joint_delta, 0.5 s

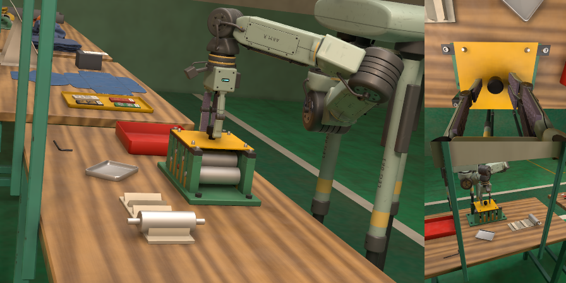R joints -78 111 66 124 59 97 -48, 569 58 144, 0 0 -100, -6 -100 0, 52. Torso joints 618. Base. Camera 1219 1563 474, -39 -90 -22, -92 37 13

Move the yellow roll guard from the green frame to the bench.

R500499501501501499499460 B500500500
